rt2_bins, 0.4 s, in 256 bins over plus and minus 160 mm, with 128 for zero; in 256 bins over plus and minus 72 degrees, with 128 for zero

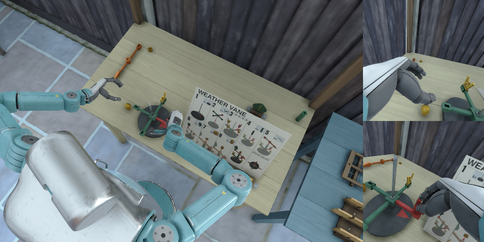R 449 0 124, 2 36 -93, 100 7 5, 1, tips 16 38 124, 24 55 125, 7 53 125. L 449 271 152, 38 -66 -65, -87 -50 0, 56, tips 15 -11 124, 21 -82 126, 4 -83 125. Base. Camera 116 -272 1266, 30 19 -94, 51 -86 -1

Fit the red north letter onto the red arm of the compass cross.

0 127 128 121 127 127 127 255 128 118 132 129 132 130 129 133 131 128 128 128 128 128 128 105 128 128 128 128 128 128 128 128 128 128 128 128
